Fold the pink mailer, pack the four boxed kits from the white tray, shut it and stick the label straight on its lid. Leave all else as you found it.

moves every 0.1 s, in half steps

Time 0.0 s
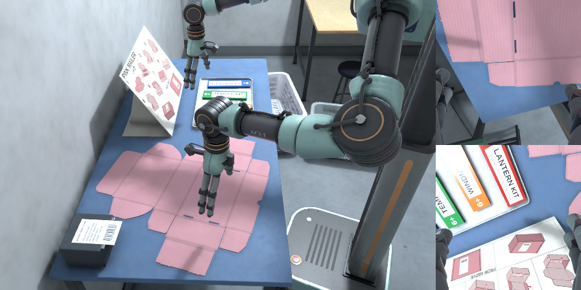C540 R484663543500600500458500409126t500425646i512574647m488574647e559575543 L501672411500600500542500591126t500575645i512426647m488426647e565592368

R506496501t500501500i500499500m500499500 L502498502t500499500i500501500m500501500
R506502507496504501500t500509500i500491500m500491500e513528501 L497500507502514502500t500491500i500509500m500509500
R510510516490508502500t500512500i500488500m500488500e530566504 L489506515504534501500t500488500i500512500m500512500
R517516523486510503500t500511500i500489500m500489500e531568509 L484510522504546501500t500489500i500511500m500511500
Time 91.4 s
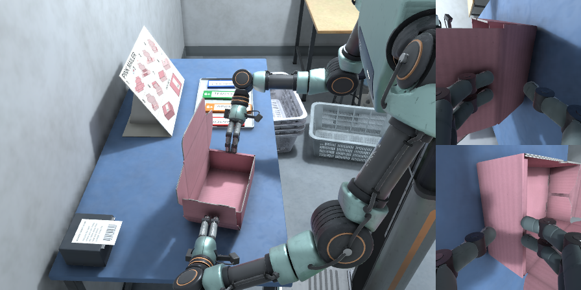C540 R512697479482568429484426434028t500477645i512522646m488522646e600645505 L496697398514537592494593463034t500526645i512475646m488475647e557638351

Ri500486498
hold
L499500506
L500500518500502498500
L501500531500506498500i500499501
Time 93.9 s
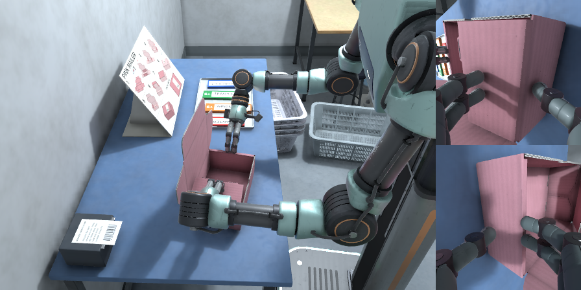C540 R512697479482568429484426434028t500477645i512522646m488522646e600645505 L498693418516574566482568429054t500536645i512465647m488465646e567644368

L500510510473500506500
L499508506484500504500
hold
Li500501500
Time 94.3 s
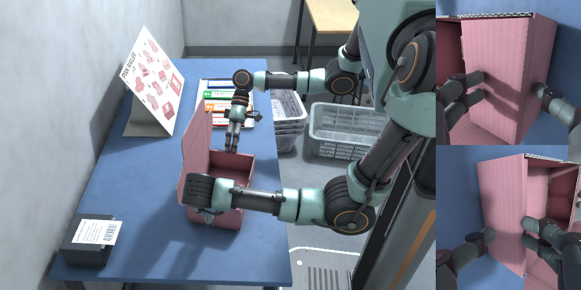C540 R512697479482568429484426434028t500477645i512522646m488522646e600645504 L498694419513582556480557421055t500536645i512464646m488464646e568645373

hold
L500502502498500500500i500504500m500504500
L501508504490500502500i500505500m500505500
L499514506482502504500
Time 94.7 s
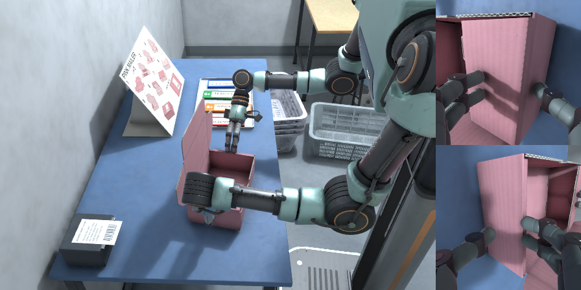C540 R512697479482568429484426434028t500477645i512522646m488522646e600645504 L498694419513583554480555419054t500536645i512465647m488466647e569645374

L499520506477502505500t500499500i500501500m500501500
L499522504477500505500t500494499i500503499m500503499
L500524500480500504500t500493499i500503499m500503499
L500524498484500504500i500504500m500504500
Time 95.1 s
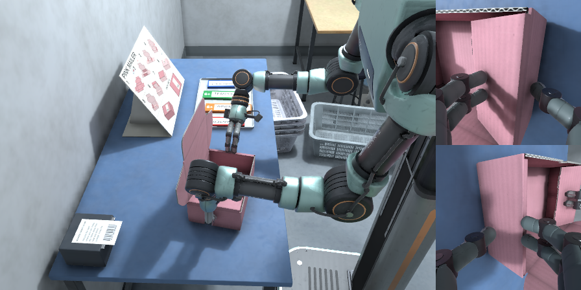C540 R512697479482568429484426434028t500477645i512522646m488522647e600645504 L498699419510591540477541412047t500532645i512468646m488469646e570644381

L500524498488500503500t500496500i500504500m500504500
L500524498490500502500t500497500i500504500m500504500
L499522496t500497500i500504500m500504500
L497516497t500496500m500504500
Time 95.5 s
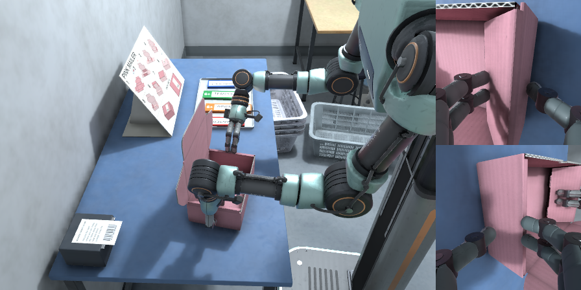C540 R512697479482568429484426434028t500477645i512522647m488522647e600645504 L498704418509594534477535409040t500529645i512472646m488472646e571644384

L497510495t500496500i500504500m500504500
Ri500487497 L497504495502500500500t500495499i500505499m500505499
L496502493504500499500t500494499i500506499m500506499
L496502493504500499500t500494499i500507499m500507499
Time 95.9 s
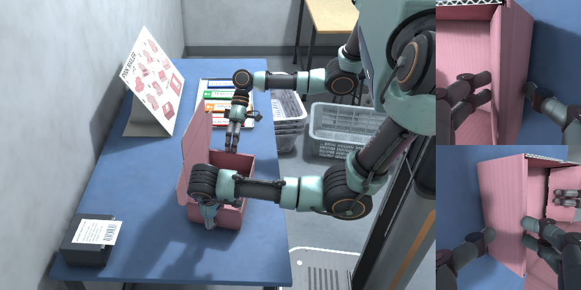C540 R512697479482568429484426434028t500477645i512522647m488522647e600645504 L498705417509593535477537410032t500524644i512474646m488474646e570644382

L496500491506500499500t500494499i500507499m500507499
L496500491510498498500t500494499i500508499m500508499
L496502491512498497500t500494498i500509498m500509498
L496502491512500497500t500494498i500511497m500511497
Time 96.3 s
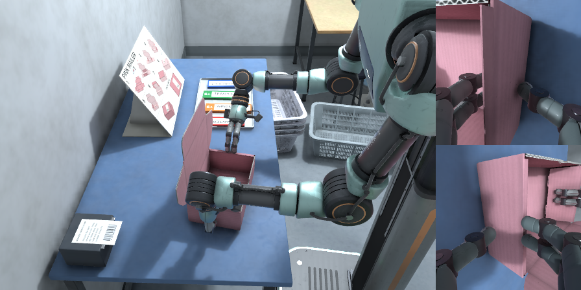C540 R512697479482567429484426434029t500477645i512523647m488523647e600645504 L498706416510591541478542412025t500518643i512476646m488476647e569645378

Rm500487497 Lt500494498i500512497m500513497
Ri500486497 Lt500494498i500513496m500513496
L497498495t500493498i500513496m500514496
Li500513496
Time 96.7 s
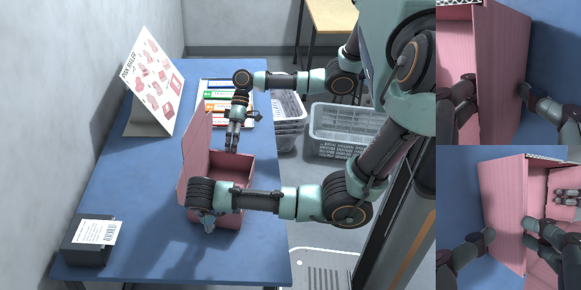C540 R512697479482567429484426434029t500477645i512523647m488523647e600645504 L498706416511589544478545414022t500517643i512478646m488478647e568644377

Ri500486496 Lt500492498i500514496m500514496
Lt500492497i500514495m500514495
Ri500485496 Lt500491497i500514495m500515495
Li500515495
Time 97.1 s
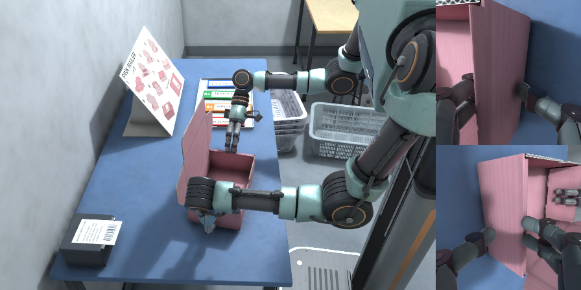C540 R512697479482568429484426434029t500477645i512523647m488523647e600645504 L497706416511589544478545413019t500516643i512479646m488479647e568644377

Lt500488496i500517494m500517494
Rm500486496 Lt500488496i500517494m500518494
Lt500487495i500517493m500518493
Li500517493
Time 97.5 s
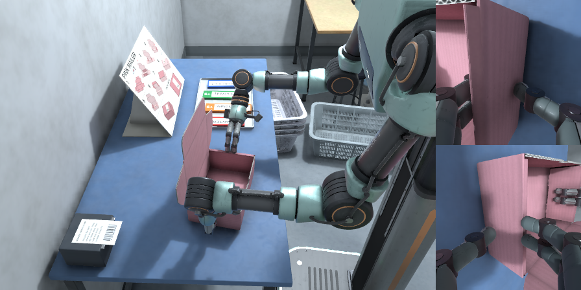C540 R512697479482568429484426434028t500477645i512522646m488522646e600645504 L497706416511589544478545413014t500513642i512482646m488482646e568644376

Lt500487495i500517493m500517493
hold
Lt500486494i500517493m500518492
Lt500485493i500519492m500520491
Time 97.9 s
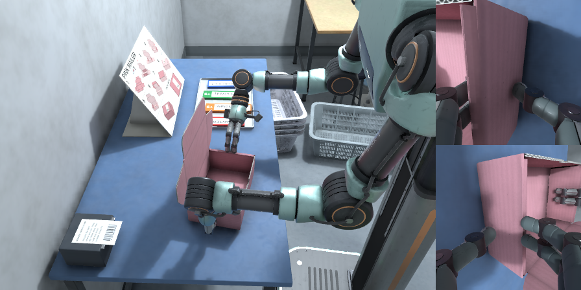C540 R512697479482568429484426434028t500477645i512522646m488522646e600645504 L497706415511589543478545413012t500512642i512483646m488483646e568644376

Rm500487497
Lt500484493i500520492m500520492
hold
Lt500483492i500519491m500520491
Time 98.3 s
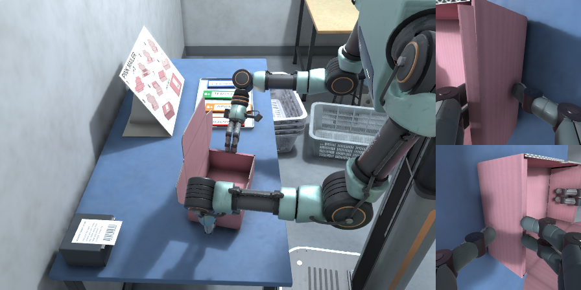C540 R512697479482568429484426434028t500477645i512522646m488522646e600645505 L497706415511589543478545413008t500511642i512486645m488486646e568644376

Lt500482492i500519491
hold
Lt500482491i500520490m500520490
Ri500486497
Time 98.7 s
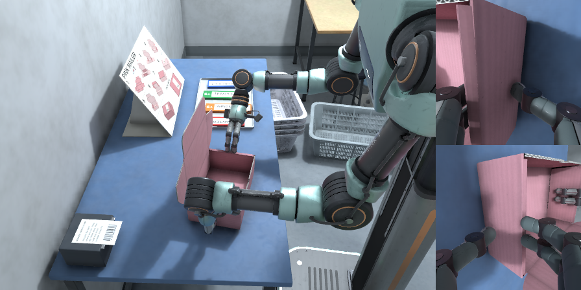C540 R512697479482568429484426434028t500477645i512522646m488522646e600645505 L497706415511589543478545413006t500510642i512487645m488487645e568644376

hold
hold
hold
L500506502510500498500t500485493i500516492m500516492
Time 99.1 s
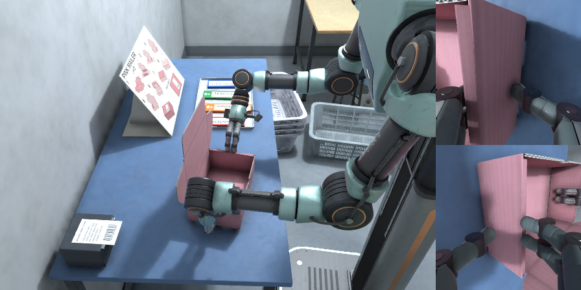C540 R512697479482568429484426434027t500477645i512522646m488522646e600645505 L497706415511589543478545413004t500510642i512488645m488489645e568644376

Rm500488498 L500510502516500496500t500488495i500513494m500514493
Ri500486497 L500512500512500497500t500491497i500511495m500512495
L500514500t500493498i500510496m500510495
L500518500t500494498i500510495
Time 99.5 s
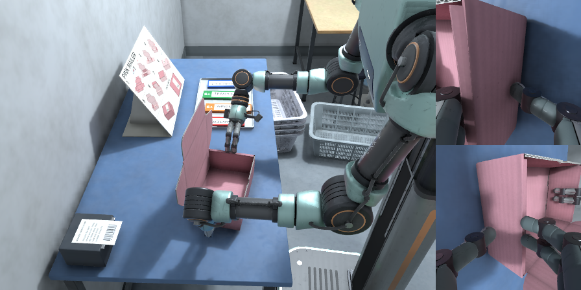C540 R512697479481568429484426434028t500477645i512522647m488522647e600645505 L497708415512586550479551417005t500509641i512487645m488488645e567644373

L500526498t500496499i500510496m500510495
Ri500486497 L499530496500500498500t500498501i500510496
L499534496t500496499i500509497m500509497
L501538494t500497500i500509497m500509497
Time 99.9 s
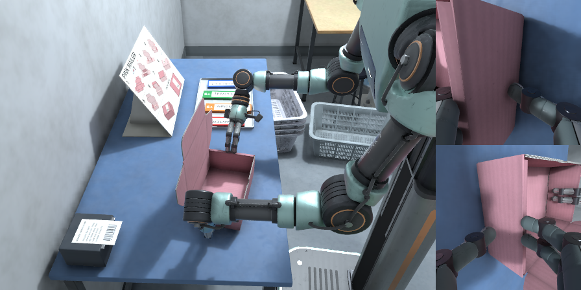C540 R512697479481568429484426434028t500477645i512522647m488522647e599645504 L497709415512586550478552417005t500507640i512485645m488486645e566644373

L501540494
Rm500487496 L500542492
L501542494t500499501
Ri500485496
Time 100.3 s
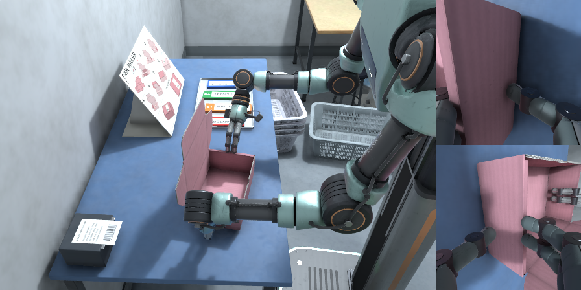C540 R512697479481568429484426434029t500477645i512523647m488523647e599645504 L496710415511586549478551417005t500506639i512483645m488484645e566644373

L503540493
hold
Ri500485495m500487495
Li500508498m500508498
Lt500500501i500503499m500503499
Lt500501500i500499500m500499500
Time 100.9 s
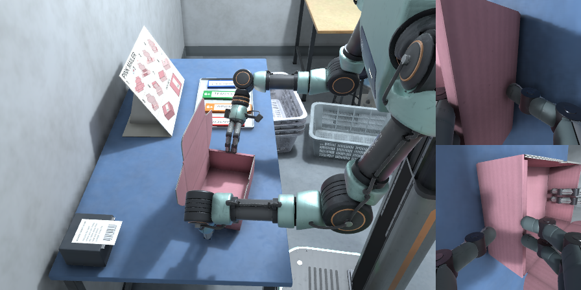C540 R512697478481568429484426434028t500477645i512522646m488522646e599645504 L496710414510586549478550417008t500506639i512480645m488481645e566644373

L503538493t500502500i500499500m500499500
Rm500487496 L505532493t500502500i500501500m500501500
L505518497499500496500
L507506503495500497500i500505500
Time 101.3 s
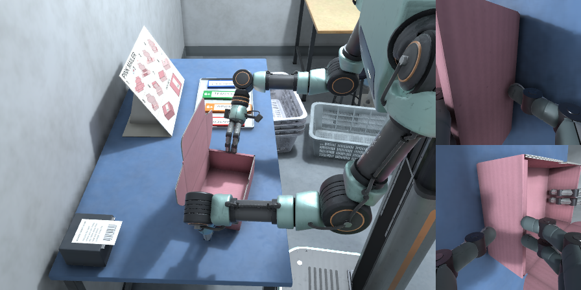C540 R512697478481568429484426434028t500477645i512522646m488522646e599645504 L496711415511586549478550417015t500509639i512476645m488477645e566644373

L508496506491500498500t500510506i500499501m500499501
L506484509488500501500t500506505i500499501m500500501
L504466509482500502500i500499500
L502450508477500505500t500510503i500501501m500501501
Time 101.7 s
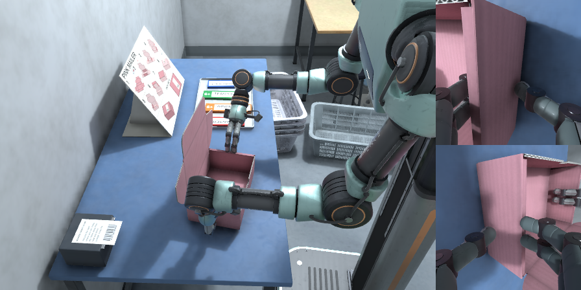C540 R512697479482568429484426434027t500477645i512521646m488521646e600645504 L497705416510591539477541411022t500516644i512477646m488477646e568645377

Ri500486497m500488497 L501438506477500505500
L501434504480500504500t500508501
Ri500487497 L500438500484500504500t500502500i500501500
Rm500488497 L499450494488500503500
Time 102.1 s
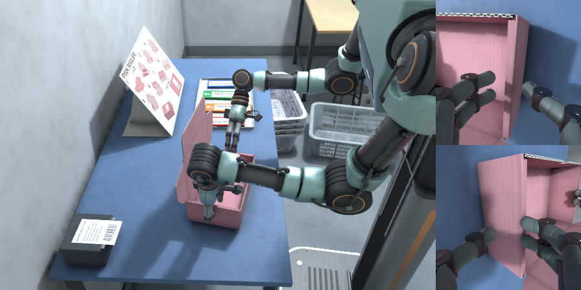C540 R512697479482568429484426434027t500477645i512522646m488522646e600645504 L497692416506596527476527407029t500524646i512477647m488478647e571644386

Rm500488498 L493468479492500500500
Ri500487497 L491490469494500499500
L493500477t500499500
Ri500486498m500488498
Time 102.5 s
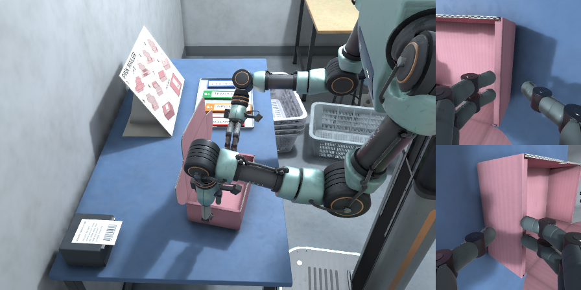C540 R512697479482568429484426434028t500477645i512522646m488522646e600645504 L496689411506597523476524406028t500523646i512478647m488478647e570644384

L498500500
hold
Ri500486497
L496508501
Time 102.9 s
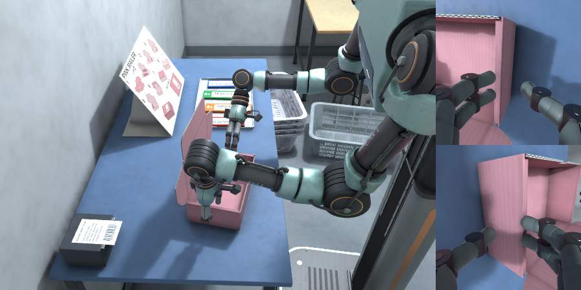C540 R512697479482568429484426434028t500477645i512522647m488522647e600645505 L496689411506597523476524406028t500523646i512478647m488478647e570644384

L494516501500502500500
Ri500486496 L496520501
L498520502
L500518502
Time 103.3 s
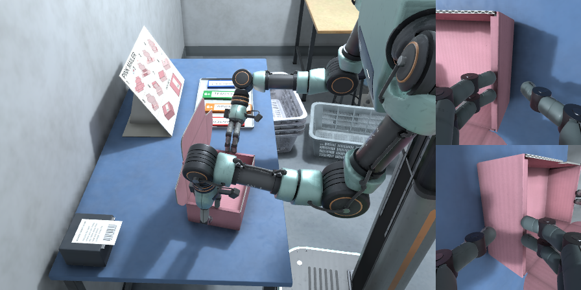C540 R512697479482568429484426434028t500477645i512522647m488522647e600645505 L495693411506597524475524406028t500523646i512478646m488479646e569644383

Rm500488496 L500520502
R504514499i500486496 L500526500
R503508497m500488496 L500532500m500499501
R503504497 L500534500
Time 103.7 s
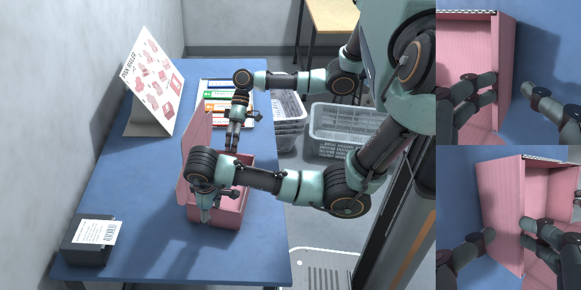C540 R512696478481568429484427434025t500477645i512519646m488519646e599645504 L495694412506597525475526407027t500523646i512478645m488479645e569644383

R502500500503500497500 L500534498496498499500i500500502m500498502
R502498502i500491497 L500534498i500499503m500498503
R502494502m500494498
R501490504502500498500i500494497m500496499 L500524498i500499504m500498504
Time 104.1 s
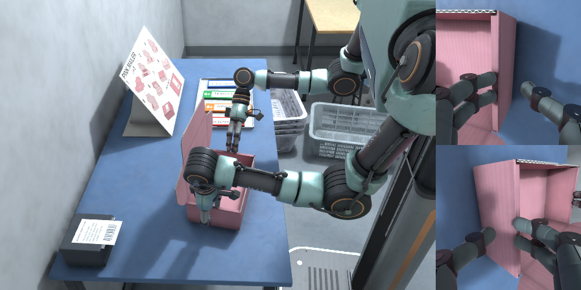C540 R513694478482569430483428433018t500477645i512512644m488513644e600645503 L495694412506596526475527407027t500523646i512478645m488479645e569644382

R497488503i500499499m500502501 L501512496m500497504
R494486499i500508502m500508502 L501502496m500497504
R498482498i500510503m500509502 L502490498m500497503
R502478498i500509503m500507502 L503474497
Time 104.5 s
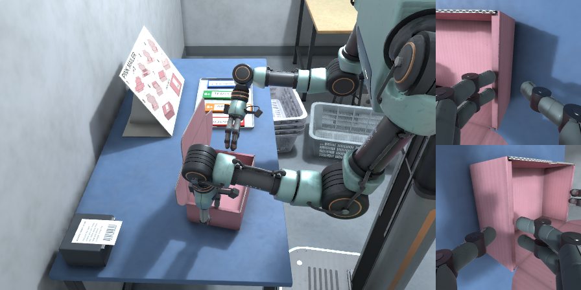C540 R512691478482570430482428433025t500477645i512518646m488519646e601645504 L495692411507597524476525406029t500523646i512477648m488476649e569644383

R504476499 L504464499m500499500
L504472499i500501499m500502498
R504494499
L502498500i500501498
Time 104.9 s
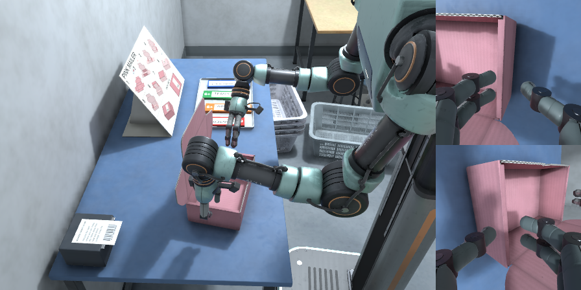C540 R513689478482569430483428433027t500477645i512521647m488521647e601645504 L495687411506597523476524406028t500523646i512478648m488478647e569644384

Li500500499
hold
hold
L504500499
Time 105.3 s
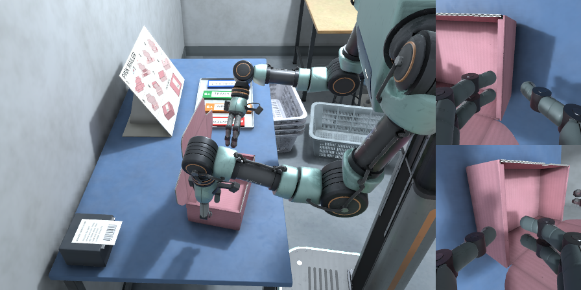C540 R512689478482569430483428433027t500477645i512521647m488521647e601645504 L495687411506597523476524406028t500523646i512478647m488478647e569644384

R504498499 L505498497
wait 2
L502500500
hold
R503484505501506496500t500492501i500508500m500508500 L502492498500498502500
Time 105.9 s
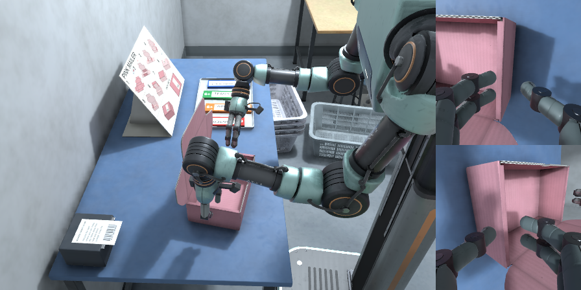C540 R513689478482569430483428433027t500477645i512521647m488521647e602645504 L496687411506597523476524406028t500523646i512478647m488478647e570644383

R506456517501516485500t500484501i500517500m500516500 L502478491501490504500
R512448534500530473500t500482500i500518500m500518500 L503468485501486506500
R518472551501546461500 L502466483501484506500
R521498567501560451500 L502468481501480506500
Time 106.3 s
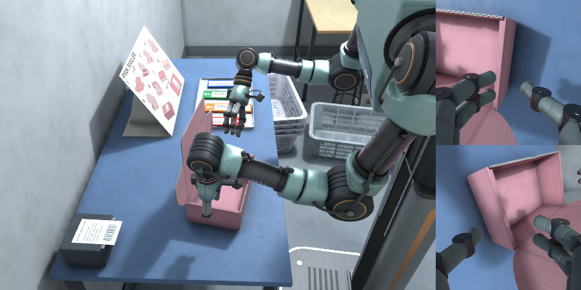C540 R515681485481574435455435439061t500460646i512538647m488538647e604644511 L496682408500597524484524404028t500523646i512478647m488478647e571645381

R522514577502568446500 L503478479504476507500
R523520583502572446500 L504486474504472509500
R525522583503576448500i500501500 L504492470505468511500
R527520584503578450500 L505494468507466511500
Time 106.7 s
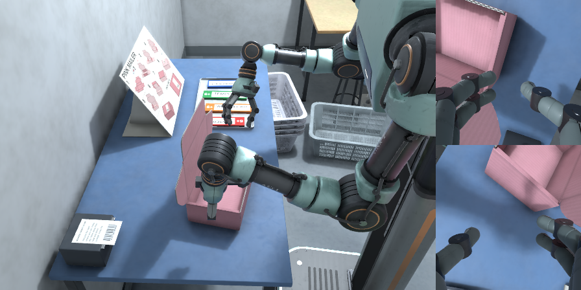C540 R519685503481582447410463475065t500458645i512540647m488540647e610640523 L496678403489596526502526404028t500523646i512478647m488478647e577646375

R528520588503580452500 L507494468509464512500
R528518588504580456500 L508494472509464514500
R529516594505584458500 L510496471511462514500
R531514593506586462500 L510496473513464513500
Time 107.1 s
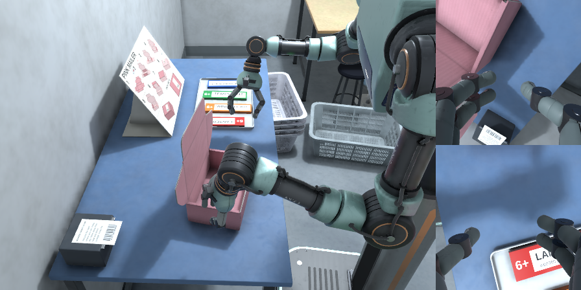C540 R525690523482590460406496533065t500458645i512541647m488540647e614633535 L497677397472592527525534409028t500523646i512478647m488478647e587646364

R532516595506588464500 L513494475517464513500
R532514595507588468500 L516490478519464512500
R531510593508586474500 L519488483521468512500
R531510600509590475500 L519488485523468513500
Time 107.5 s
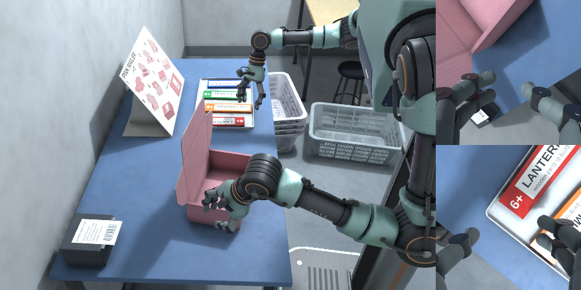C540 R532693545485596476447512584065t500458645i512541647m488540647e618625544 L499675392457585530544549424028t500523646i512478647m488478647e598643352

R531508600510590479500 L522488487525470513500
R532506597511590483500 L523486491527470512500
R530502598511590487500 L523484495529472510500
R530500598512592489500 L526484498531474509500
